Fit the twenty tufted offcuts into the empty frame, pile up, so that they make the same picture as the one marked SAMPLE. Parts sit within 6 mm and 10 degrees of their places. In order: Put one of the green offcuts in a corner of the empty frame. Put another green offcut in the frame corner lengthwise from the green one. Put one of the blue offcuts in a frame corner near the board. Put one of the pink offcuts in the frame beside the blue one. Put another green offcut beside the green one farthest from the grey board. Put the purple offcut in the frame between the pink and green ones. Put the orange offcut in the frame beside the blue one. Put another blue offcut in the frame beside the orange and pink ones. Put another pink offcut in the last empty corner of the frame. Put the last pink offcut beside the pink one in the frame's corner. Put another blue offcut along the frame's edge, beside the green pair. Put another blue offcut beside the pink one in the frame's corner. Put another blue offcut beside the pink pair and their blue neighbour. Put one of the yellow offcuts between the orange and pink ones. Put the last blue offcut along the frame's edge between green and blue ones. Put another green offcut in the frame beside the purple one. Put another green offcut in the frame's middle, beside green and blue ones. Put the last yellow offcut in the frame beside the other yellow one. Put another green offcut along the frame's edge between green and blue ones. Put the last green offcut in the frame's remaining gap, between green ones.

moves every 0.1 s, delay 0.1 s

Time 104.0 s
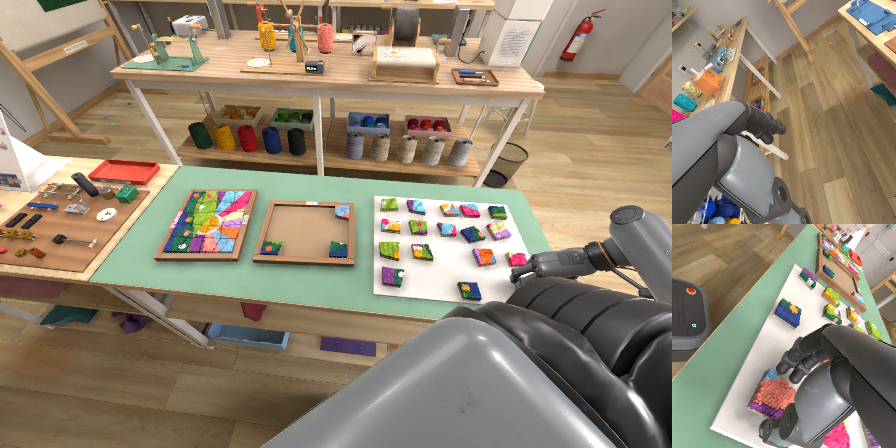C550 R626650319500600499402501520048t517514624i526579625m506579624r487540567e611581244 L343581259500600500599500514096t517513622i529394623m506393625r482393621e388530172 E469550

Rt500501500i500500499m500501500
Rt501505499i500499499m500502499r500500498
Rt501510498i500497499m500500499r500500497
Rm500497499
R500499500t501510498i499492499m500494499r500500497
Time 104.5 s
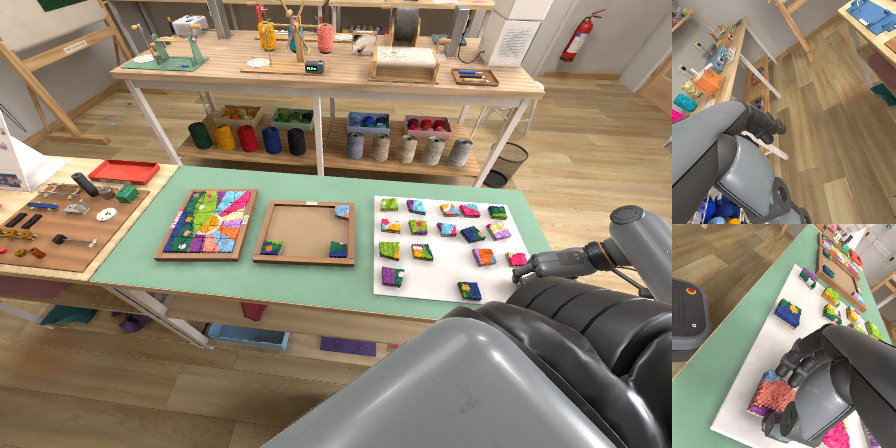C550 R626650319500600499402501520040t517519624i526576625m506575624r487540565e611581244 L343581259500600500599500514096t517513622i529394623m506393625r482393621e388530172 E469550

R500493500r500500497
R499487501
R492485503500503500500r500500497e498501494
R485486506500506500500e494509491
R474487511500509500500e492511490
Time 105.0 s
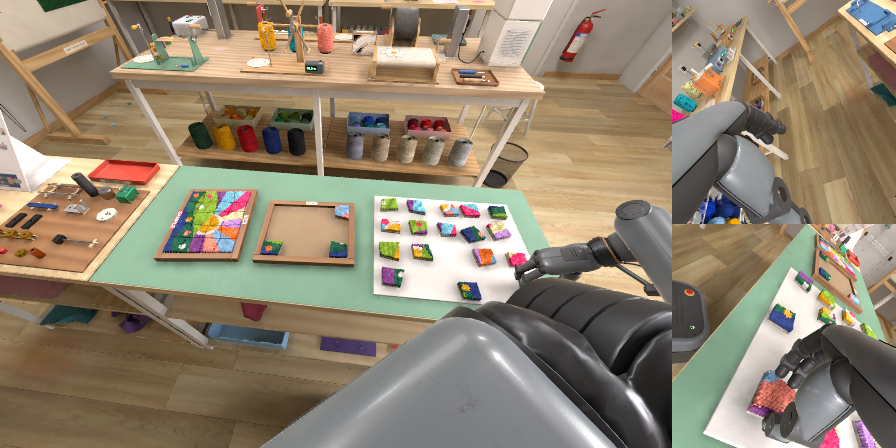C550 R625646319500600499402501522039t516518623i526575625m506573624r487540561e611580242 L343581259500600500599500514096t517513622i529394623m506393625r482393621e388530172 E469550

R464488516500512500500r500501498e493507489
R455493521500516500500
R448499523501518501500
R445500524501519501500r500501498
R445500525500519500500
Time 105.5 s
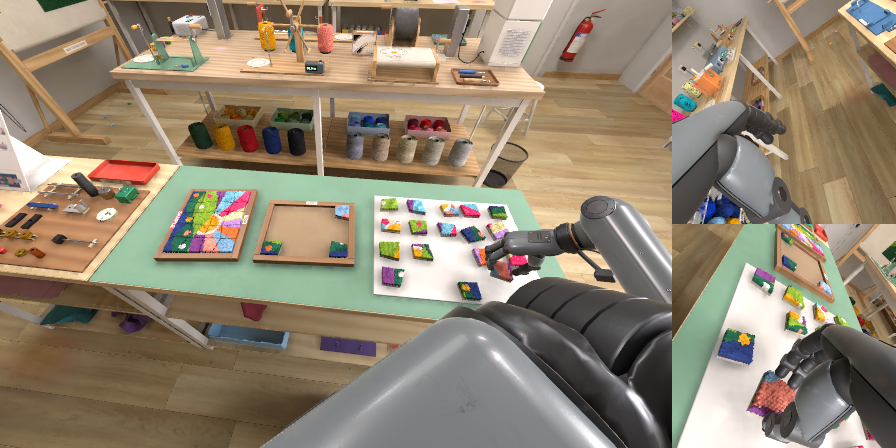C550 R604641329501600499411501546039t516518623i526575625m506573624r487541558e607585237 L343581259500600500599500514096t517513622i529394623m506393625r482393621e388530172 E469550

R445500525500519500500
R445500524501520500500
R445500525501520500500
R445500526501519500500e484527518
R447500530501519500500e479533527
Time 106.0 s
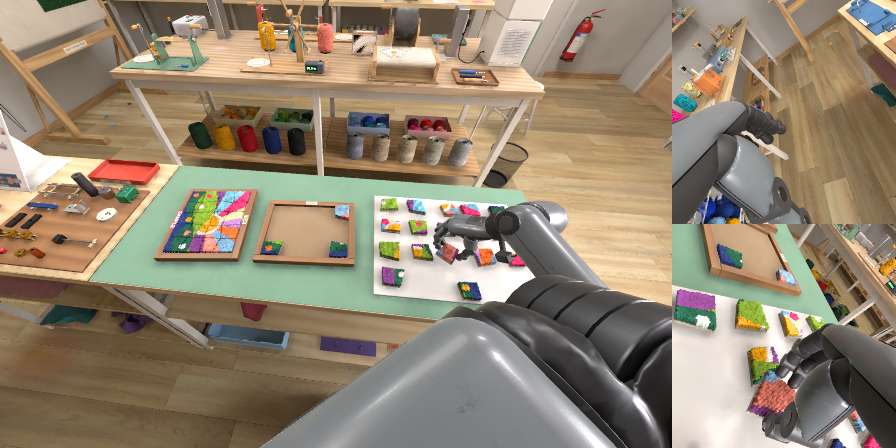C550 R573641343501600498434502575039t516518623i526575625m506573624r487542556e602593240 L343581259500600500599500514096t517513622i529394623m506393625r482393621e388530172 E469550

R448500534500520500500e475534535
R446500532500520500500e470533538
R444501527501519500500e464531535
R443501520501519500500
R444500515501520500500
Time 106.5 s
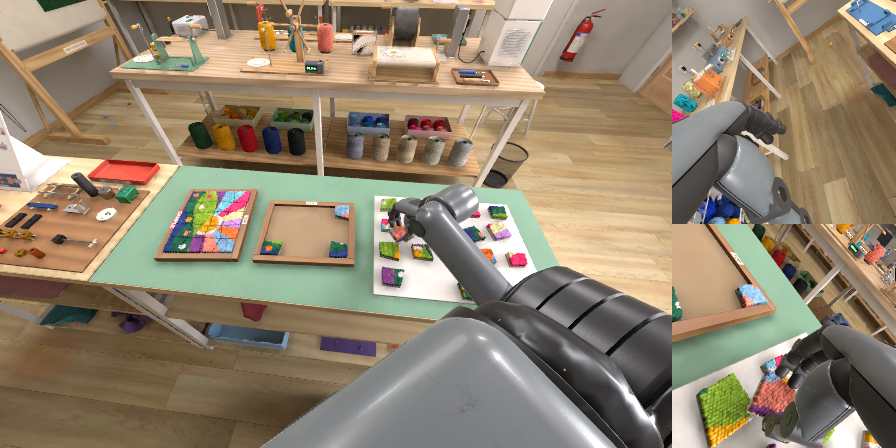C550 R543642359500600499466501594039t516518623i526575625m506573624r487542556e587611258 L343581259500600500599500514096t517513622i529394623m506393625r482393621e388530172 E469550

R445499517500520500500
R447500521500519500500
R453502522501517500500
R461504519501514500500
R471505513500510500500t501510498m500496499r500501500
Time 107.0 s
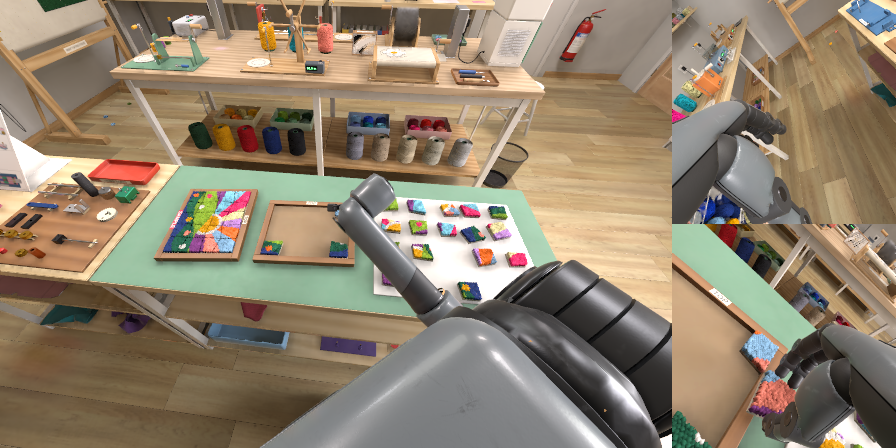C550 R513642370500600499502501600036t517520623i526574624m506572624r487542556e562621275 L343581259500600500599500514096t517513622i529394623m506393625r482393621e388530172 E469550

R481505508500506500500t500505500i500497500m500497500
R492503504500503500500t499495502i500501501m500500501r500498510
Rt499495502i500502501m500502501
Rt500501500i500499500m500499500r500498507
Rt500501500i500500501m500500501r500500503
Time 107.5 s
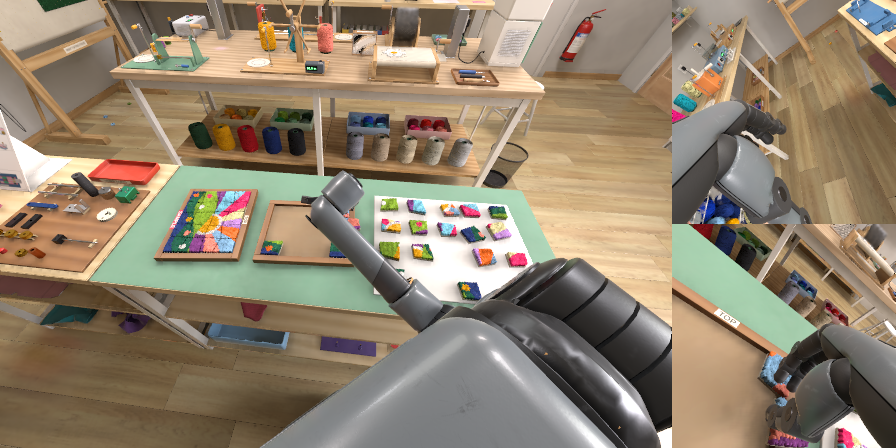C550 R504644374500600499513501599026t517526623i526569624m506569624r487540564e552621281 L343581259500600500599500514096t517513622i529394623m506393625r482393621e388530172 E469550

R500496500t500499500i500502500m500501500
R500489500t500489501i501509501m500509501
R500487500500498500500t500481501i502516500m500517500
R501492499500494500500t500481500i502517500m500517500
R502497499500487500500
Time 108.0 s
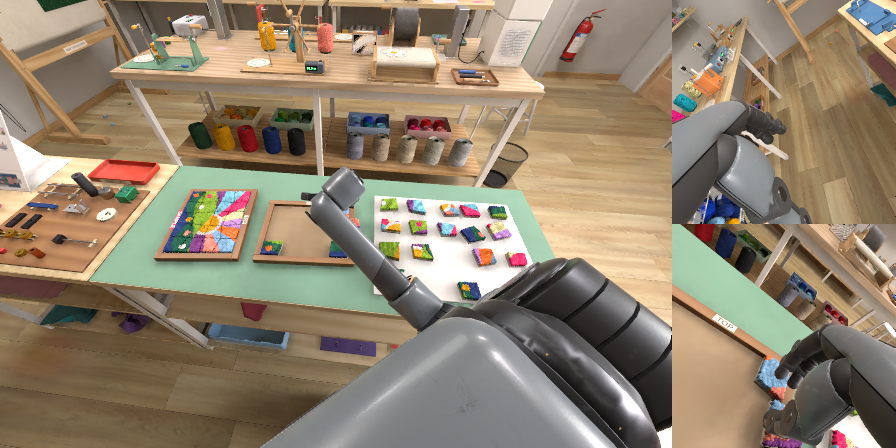C550 R504640374500600499511501599042t517518624i526577625m506577625r487540566e552621282 L343581259500600500599500514096t517513622i529394623m506393625r482393621e388530172 E469550

R504499499500481500500
R505500498500475500500i500501500
R505501498500470500500
R505500498500467501500
R506499498500466501500
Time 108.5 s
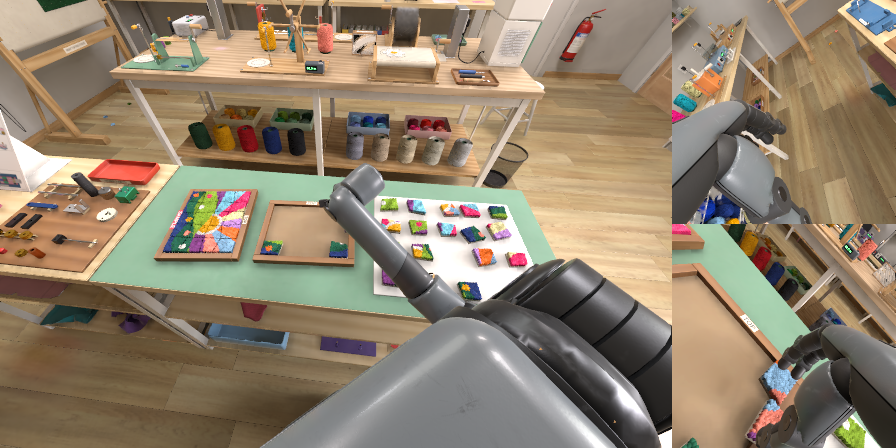C550 R506640373501600499471501596066t517505623i527588625m506588624r487540566e563619282 L343581259500600500599500514096t517513622i529394623m506393625r482393621e388530172 E469550

R506499498500466501500
R505499498500466501500
R505500497500466500500
R506500498500466500500
R506500498499466500500
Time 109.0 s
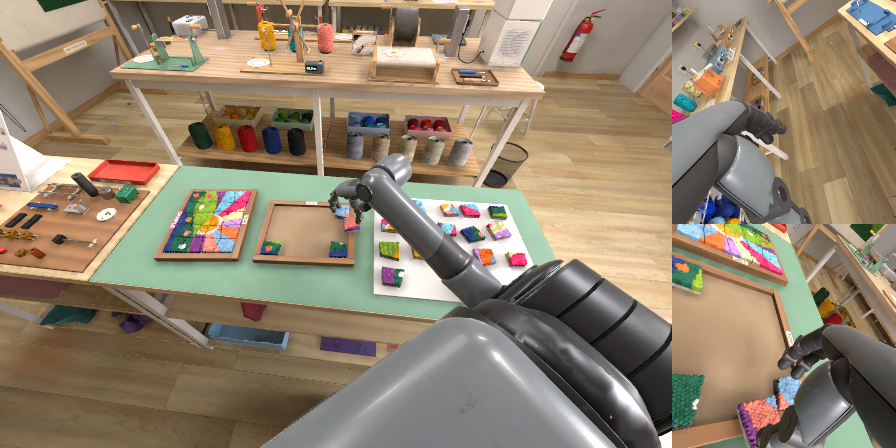C550 R508640372501600500419501558066t517505623i527588625m506588624r487540566e577611288 L343581259500600500599500514096t517513622i529394623m506393625r482393621e388530172 E469550

R505499498499466501500
R505500498499468501500
R505500499500473500500
R503502499500479500500
R502504499500485500500
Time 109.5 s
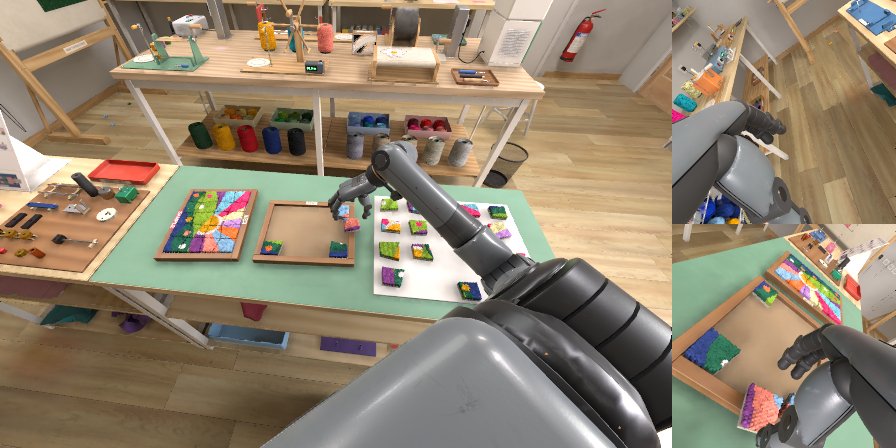C550 R511640370500600499400500501066t517505623i527588625m506588624r487540566e580603299 L343581259500600500599500514096t517513622i529394623m506393625r482393621e388530172 E469550

R502504499500491500500
hold
hold
hold
R501508501499501499500t500502500i500501500
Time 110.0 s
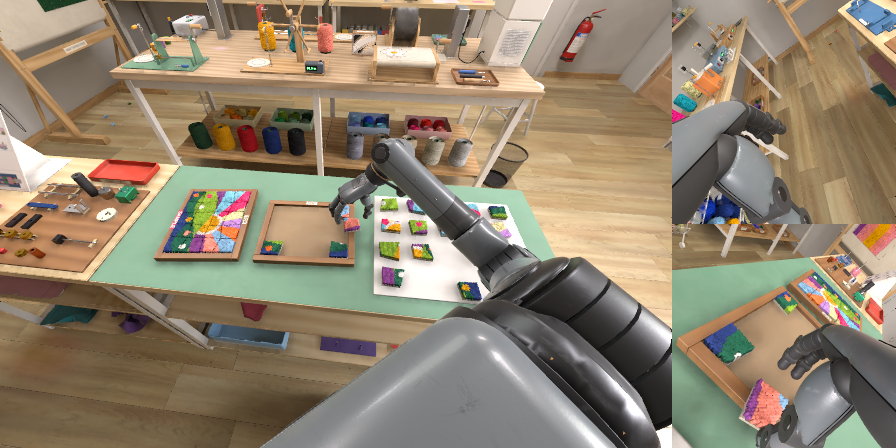C550 R512641370500600499401500486066t517505623i527588625m506588624r487540566e580602302 L343581259500600500599500514096t517513622i529394623m506393625r482393621e388530172 E469550

R502517502499503499500t500506500i500499500m500498500r500500499
R502517501t500503500r500500501
R501512500t500502500i500500499m500499500r500500501
R500506499t500506500i500497500m500497500r500500499
Rt500499500i500498500m500499500r500500499
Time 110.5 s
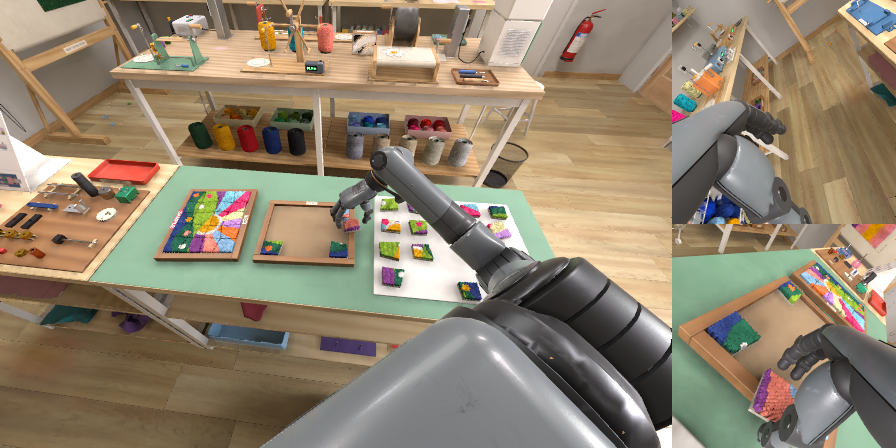C550 R513648370501600498401500488061t517509623i527587625m506586625r487540567e579603301 L343581259500600500599500514096t517513622i529394623m506393625r482393621e388530172 E469550

R500500500r500499500
Rr500500501
Rt500503500i500497500m500497500
Rt500510500i499492500m500491500
Rt500512500i499488500m500488500
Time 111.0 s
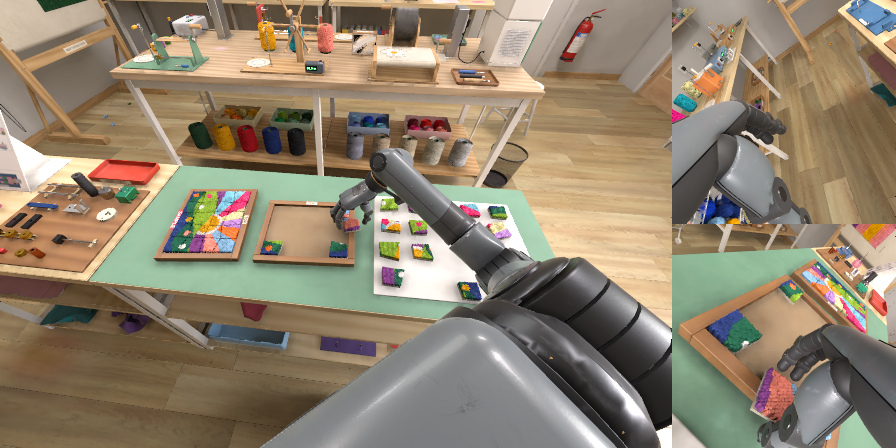C550 R513648370501600499401500488059t517509623i527585625m506585625r487540567e579603301 L343581259500600500599500514096t517513622i529394623m506393625r482393621e388530172 E469550

Rt500511500i499488500m500488500
Rt500501500i500500499m500500499
Rt501506499i500501499m500501499r500500498
Rt501511498i500499499m500499498r500500497
Rt501510499i500497500m500497499
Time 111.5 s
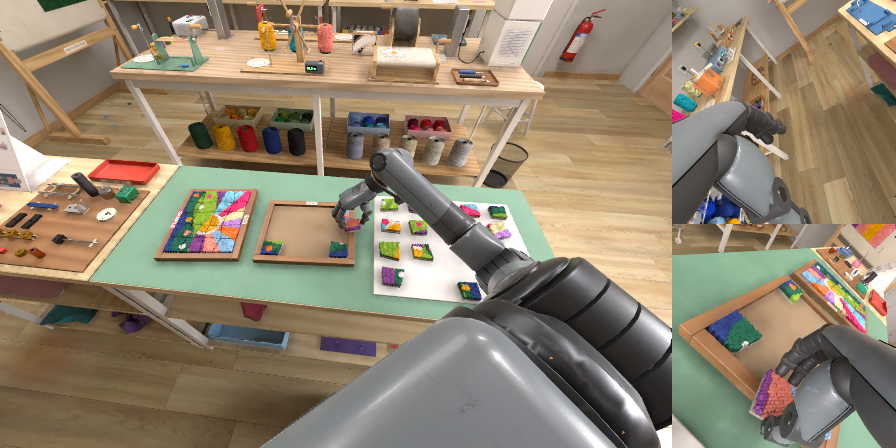C550 R513648370501600499401500488045t516516624i526578624m506577624r487540567e579603301 L343581259500600500599500514096t517513622i529394623m506393625r482393621e388530172 E469550

R500499500t501509499i499493500m500494499r500500497
R500494500m500493499r500500497
R500488500r500500497
R500485500m500495499r500500497
R499486500
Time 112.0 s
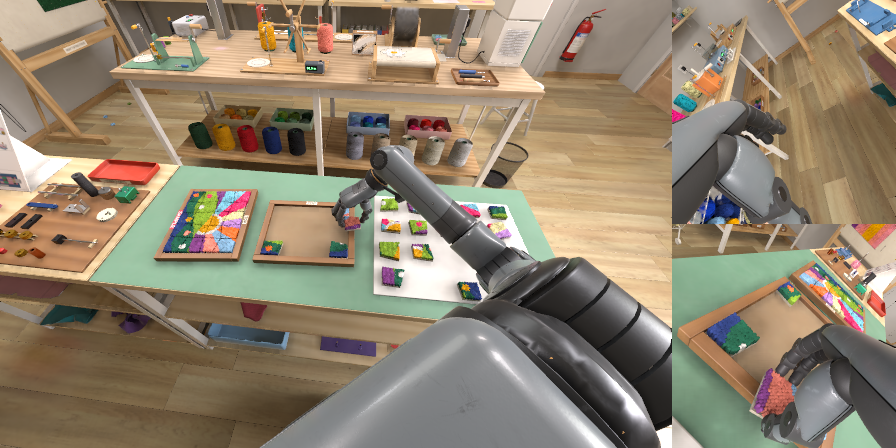C550 R513645371501600499401500488043t517517623i526578625m506577624r487540562e579602301 L343581259500600500599500514096t517513622i529394623m506393625r482393621e388530172 E469550

R495491501500503500500t500510498i500495499r500501497
R490498504500506500500
R485503505500509500500
R483505506500511500500r500501498
R484505505501510501500
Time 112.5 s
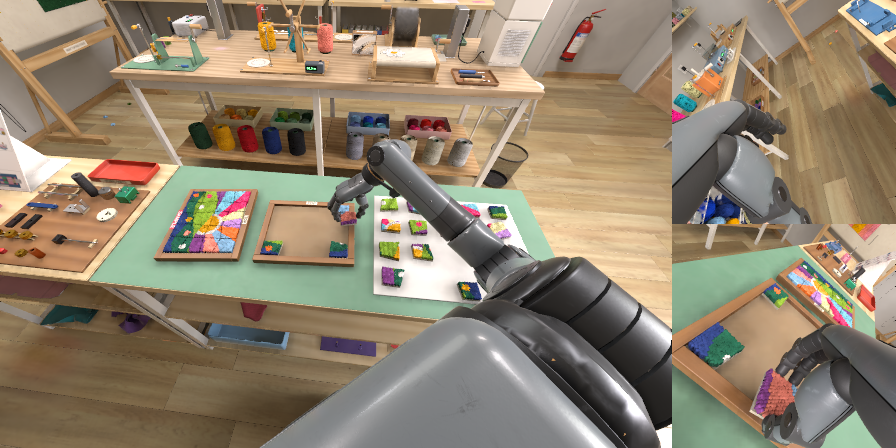C550 R508642372501600499400501497043t516517623i526577624m506577624r487541558e578603302 L343581259500600500599500514096t517513622i529394623m506393625r482393621e388530172 E469550

R489505504501507501500
R494503502500504500500
hold
hold
hold
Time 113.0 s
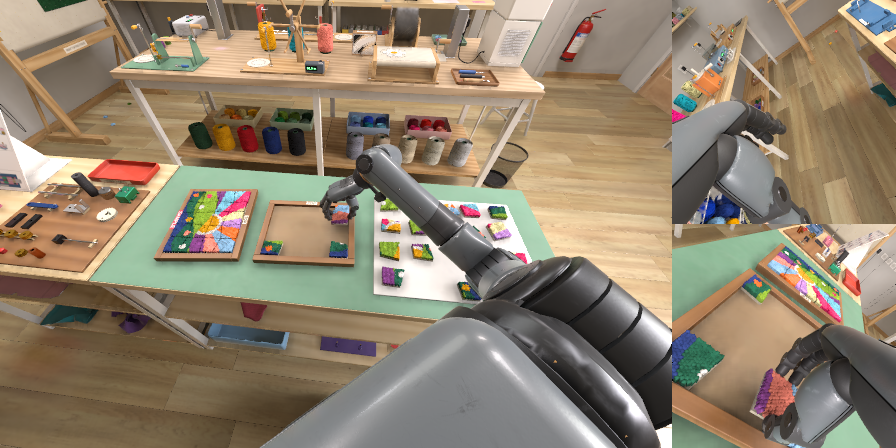C550 R503644374500600499400500508043t516517623i526577624m506577624r487542556e575604302 L343581259500600500599500514096t517513622i529394623m506393625r482393621e388530172 E469550

R501503499501500500500
R501507499t502511499r500501500
R500511499
R501512500
R503509502
R504504503
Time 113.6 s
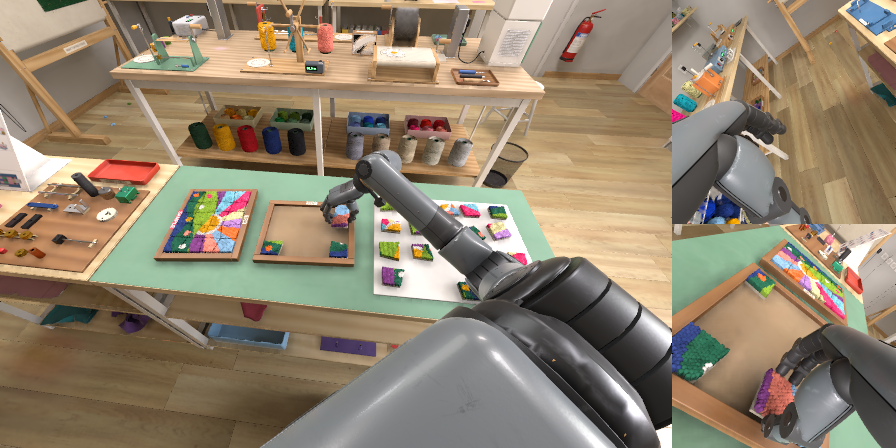C550 R504648374500600500400500508043t517517623i526578624m506577624r486543556e575605301 L343581259500600500599500514096t517513622i529394623m506393625r482393621e388530172 E469550

R502502502
hold
R500501501
hold
hold
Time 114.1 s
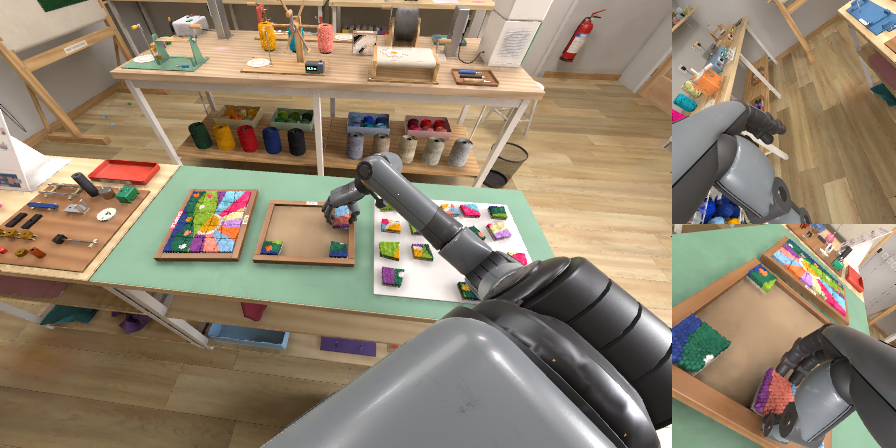C550 R504650374500600500400500508043t517518623i526578624m506577624r486543556e575605301 L343581259500600500599500514096t517513622i529394623m506393625r482393621e388530173 E469550

Rt500507499i500496500m500496500
Rt500502500i500499500m500499500
Rt500499500i500501500m500501500
Rt500499500i500501500m500501500
Rt500498500i500502500m500502500
R500500500t500498500i500503500m500503500
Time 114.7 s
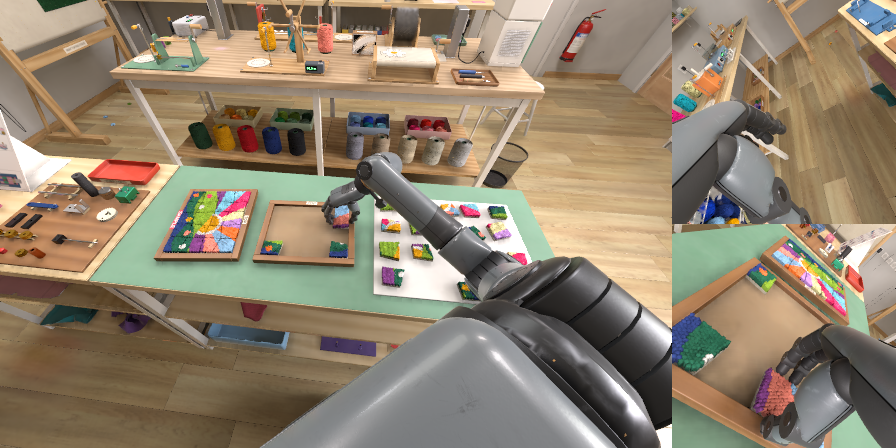C550 R504650375500600500400500508047t517516623i526579625m506579624r486543556e575605301 L343581259500600500599500514096t517513622i529394623m506393625r482393621e388530172 E469550

Rt500497500
Rt500497500i500501500r500500501
Rr500499505
Rr500497507
Rr500498507
R500499500r500499505e497502499
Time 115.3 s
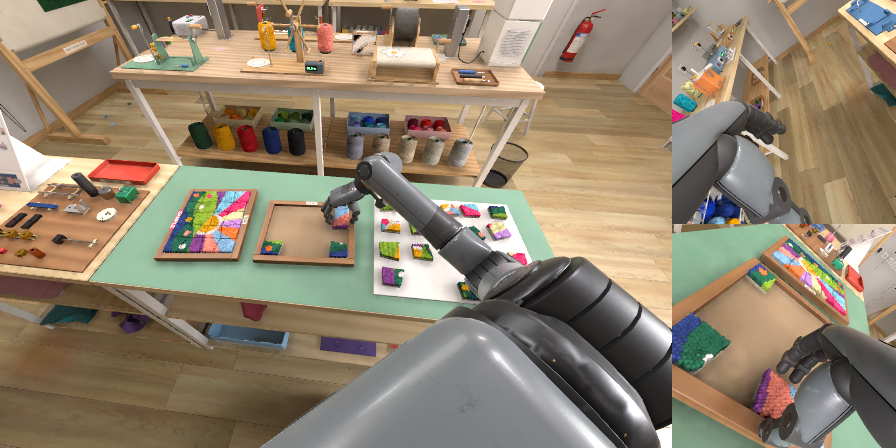C550 R504650374500600500400500508052t517512623i527581625m506581624r487542561e575605301 L343581259500600500599500514096t517513622i529394623m506393625r482393621e388530172 E469550

R500497500r500500503
R500494500r500500502
R502490500500501500500
R508488500500503500500
R516487501500505500500
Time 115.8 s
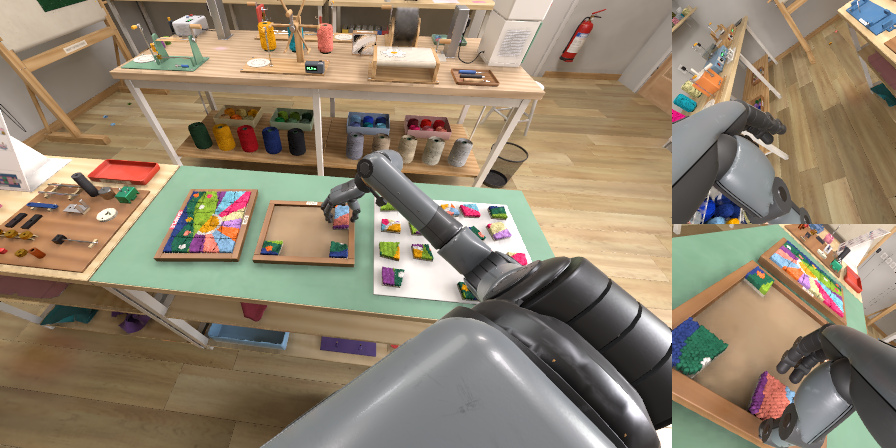C550 R505647374500600500400500509052t517512623i527581625m506581624r487540566e574606301 L343581259500600500599500514096t517513622i529394623m506393625r482393621e388530172 E469550

R526486502500509500500
R537487504499514500500
R548491505499517500500
R555495505500519500500
R557497505500520500500
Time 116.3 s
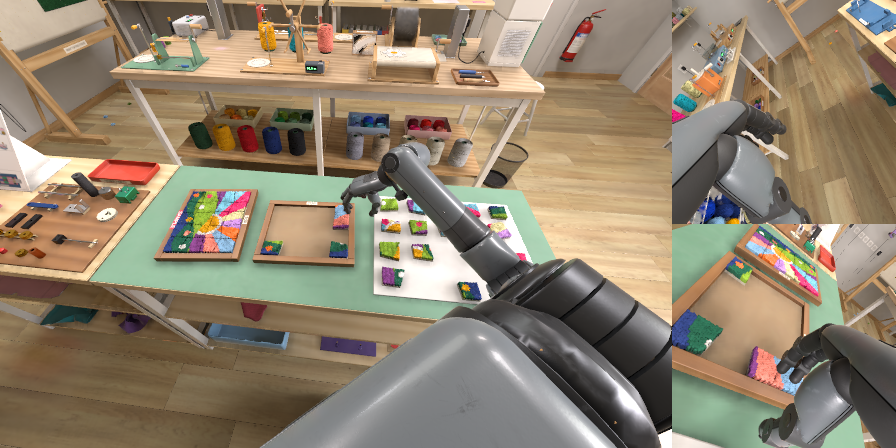C550 R519641376500600499404500527052t517512623i527581625m506581624r487540566e584604294 L343581259500600500599500514096t517513622i529394623m506393625r482393621e388530172 E469550

R557499505500521500500
R557500505500521499500
R557500505500520499500e509501480
R557500505500520500500
R557501505500521500500
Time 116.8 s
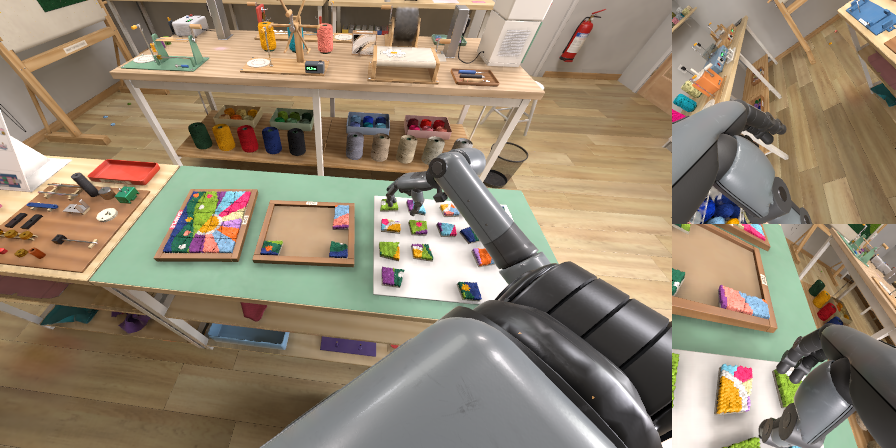C550 R554640379500600499424500565052t517512623i527581625m506581624r487540566e592603281 L343581259500600500599500514096t517513622i529394623m506393625r482393621e388530172 E469550

R558500506500521499500
R558500506500520499500
R557501505500520499500
R556503505500521500500
R557504506500521500500
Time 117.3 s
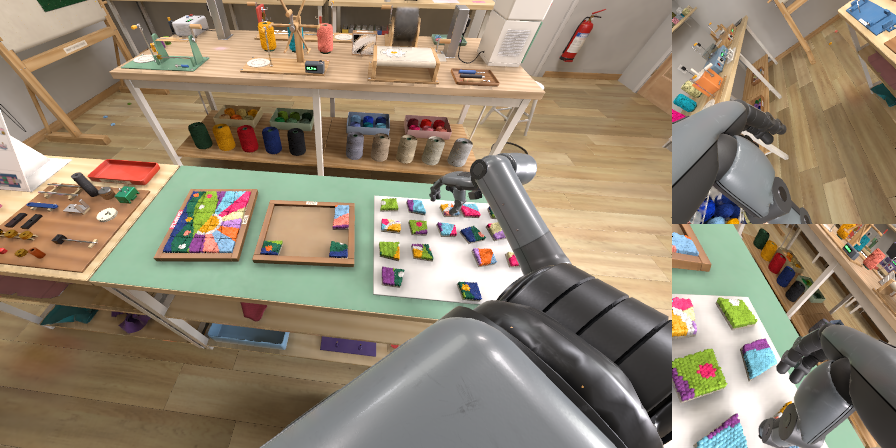C550 R586640382500600499455501589052t517512623i527581625m506581624r487540566e596602275 L343581259500600500599500514096t517513622i529394623m506393625r482393621e388530172 E469550

R557505505500520499500
R557505505500520499500
R556505506500520499500
R550505505500518499500
R541505504500515499500
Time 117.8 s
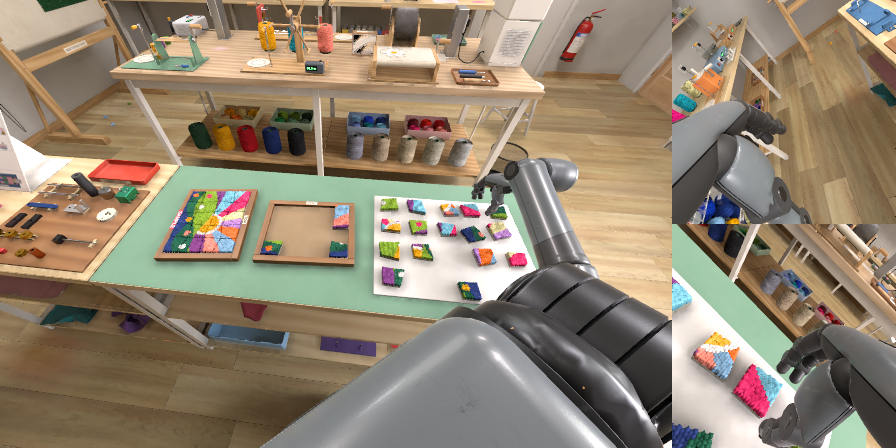C550 R618643385499600498493501600052t517512623i527581625m506581624r487540566e597600277 L343581259500600500599500514096t517513622i529394623m506393625r482393621e388530172 E469550

R529506503500511499500
R519505503501507499500
R509503502501504499500
hold
R499500500
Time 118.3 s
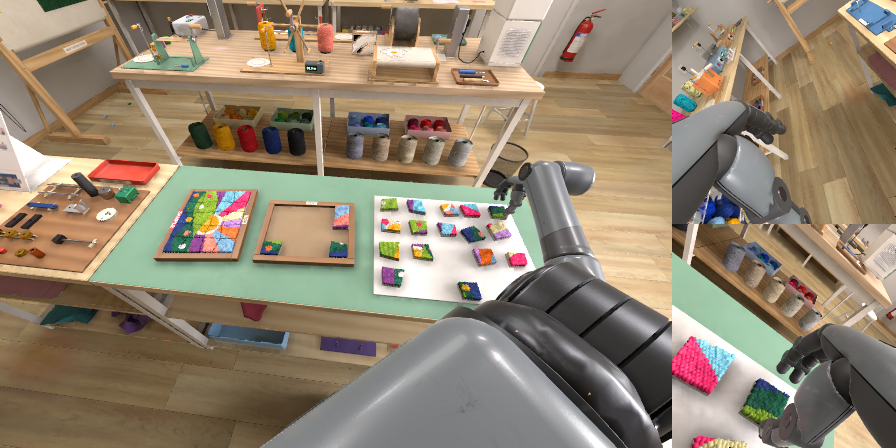C550 R633645386500600499512501599052t517512623i527581625m506581624r487540566e597599281 L343581259500600500599500514096t517513622i529394623m506393625r482393621e388530172 E469550

hold
R500501500
R499507499499499500500
R498512498499498500500
R499513499
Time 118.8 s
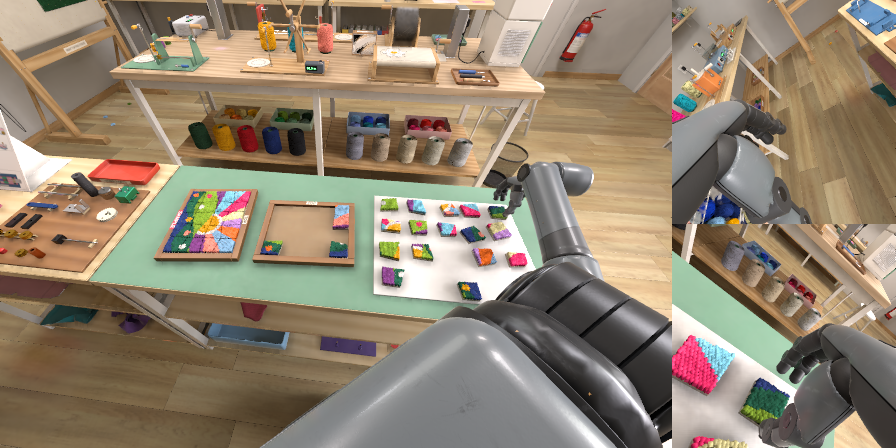C550 R632647386500600499511501599052t517512623i527581625m506581624r487540566e597599281 L343581259500600500599500514096t517513622i529394623m506393625r482393621e388530172 E469550

R500511500
R500506500
hold
hold
Rt500503500i500497500m500497500
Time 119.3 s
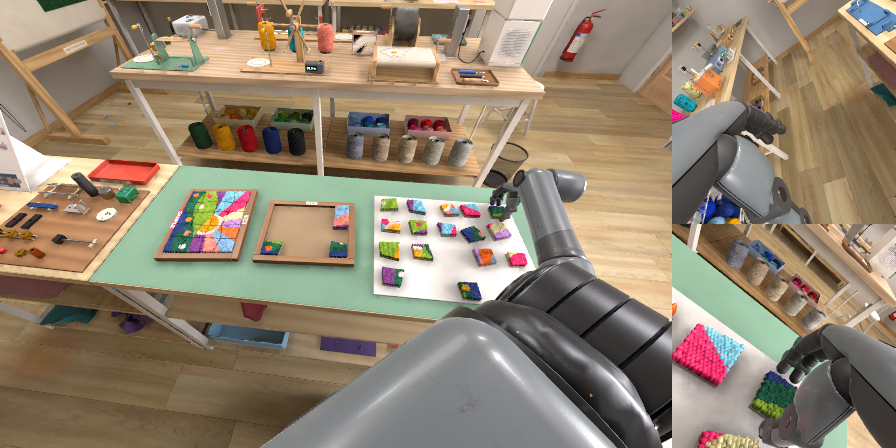C550 R632651386500600498510502599052t517512623i527581625m506581624r487540566e596600281 L343581259500600500599500514096t517513622i529394623m506393625r482393621e388530172 E469550

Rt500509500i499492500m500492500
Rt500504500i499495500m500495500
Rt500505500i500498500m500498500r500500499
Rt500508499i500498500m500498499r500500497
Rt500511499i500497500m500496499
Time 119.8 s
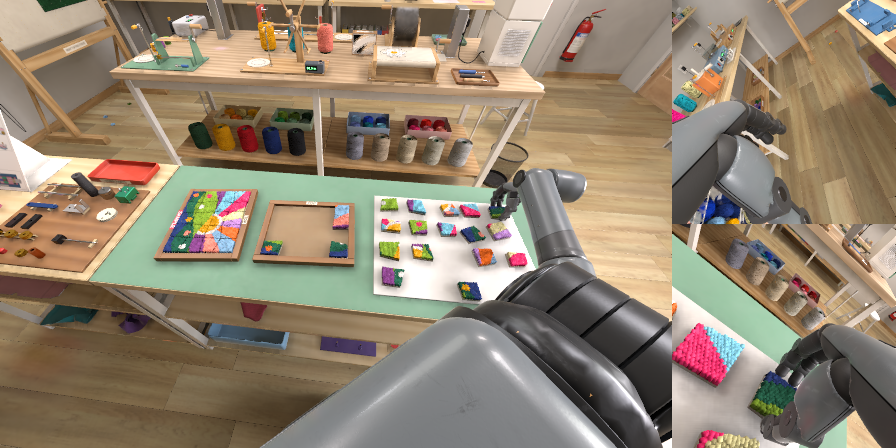C550 R632651386500600498510502599044t517516624i526576625m506577625r487540566e596600281 L343581259500600500599500514096t517513622i529394623m506393625r482393621e388530172 E469550

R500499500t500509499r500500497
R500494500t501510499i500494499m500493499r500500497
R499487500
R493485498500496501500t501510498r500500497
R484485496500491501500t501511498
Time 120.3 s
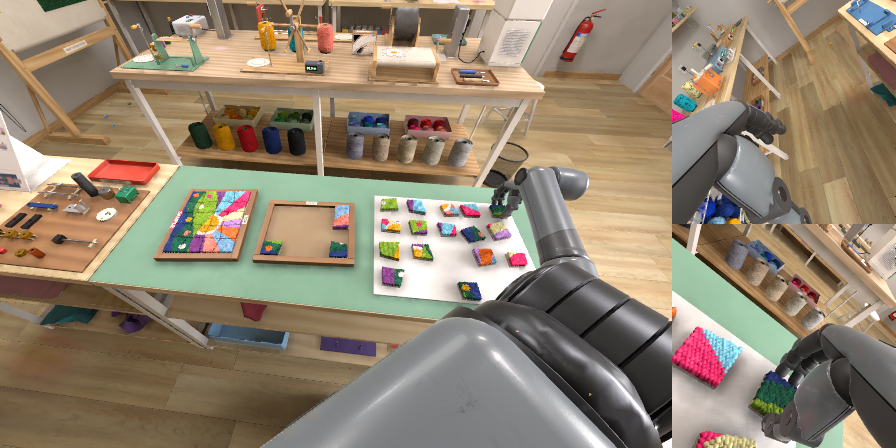C550 R632649386500600498510502599042t517518624i526576625m506576625r487541561e596599281 L343581259500600500599500514096t517513622i529394623m506393625r482393621e388530172 E469550

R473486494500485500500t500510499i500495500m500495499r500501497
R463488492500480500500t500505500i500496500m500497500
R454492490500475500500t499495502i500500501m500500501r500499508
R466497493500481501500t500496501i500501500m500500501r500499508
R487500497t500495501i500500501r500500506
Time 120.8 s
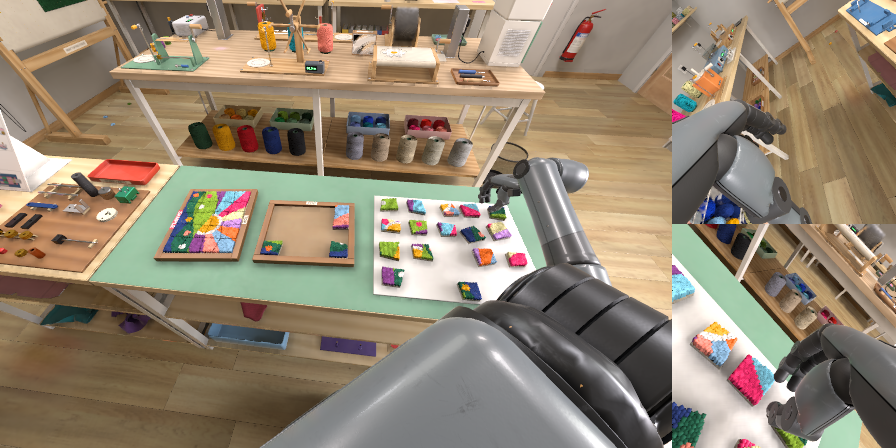C550 R615642382501600499479501598023t517529623i526569624m506569624r487541560e599599275 L343581259500600500599500514096t517513622i529394623m506393625r482393621e388530172 E469550

R498500500t500498500i500499500r500500502
Rr500500501
R501499500500501500500t500496500i500503500m500503500
R502496500500505500500t500491500i501509500m500508500
R503494500500511500500t500486500i501514500m500514500
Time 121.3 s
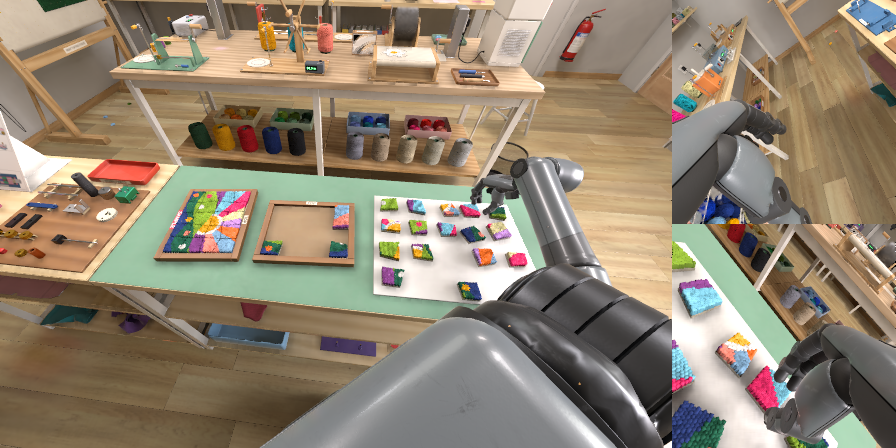C550 R612641382500600499473501596029t517524623i526570625m506570624r487540567e599599274 L343581259500600500599500514096t517513622i529394623m506393625r482393621e388530172 E469550

R506496501500518500500t500485500i501515500m500515500
R509499502500524500500t500489500
R511500503500530500500
R513500503500535499500
R513501503500537499500
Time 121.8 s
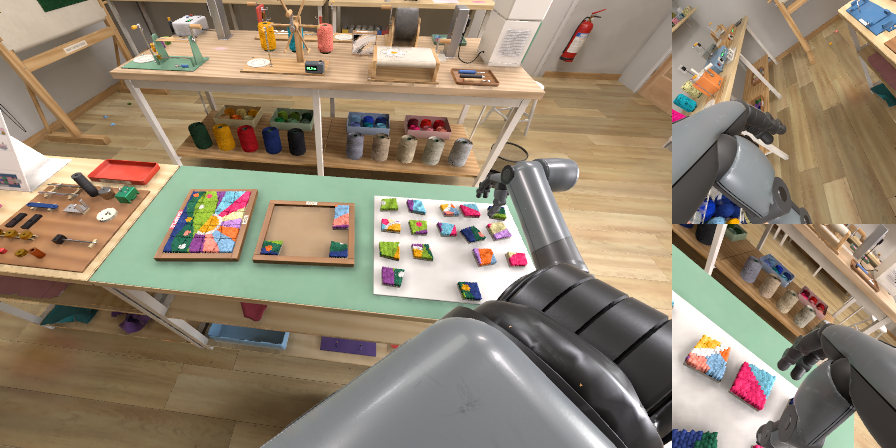C550 R616640382499600499511501599064t517507624i527587625m506587624r487540567e595603273 L343581259500600500599500514096t517513622i529394623m506393625r482393621e388530172 E469550

R512501503500537499500
R513501503500537499500
R513503503500537500500
R513505503499536500500
R513506503499537499500
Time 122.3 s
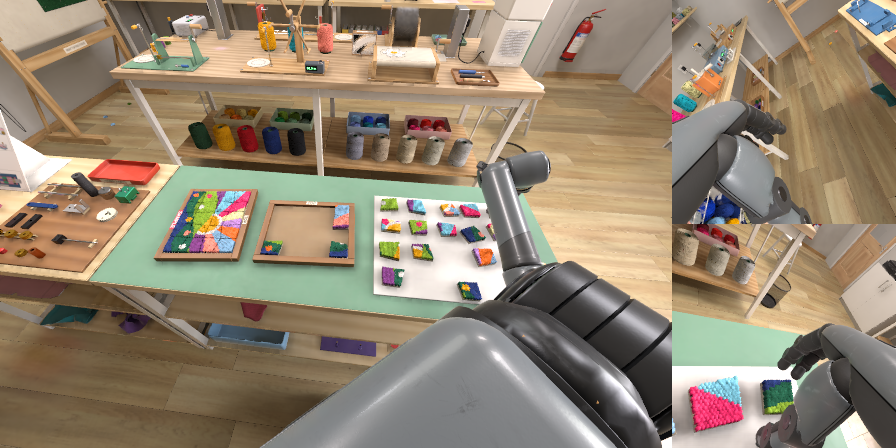C550 R623640384499600499573501568065t517506624i527587625m506587624r487540567e586609282 L343581259500600500599500514096t517513622i529394623m506393625r482393621e388530172 E469550

R514506503499537499500
R513506503500536499500
R511505502500532499500
R509506501499526500500
R507505501499519500500
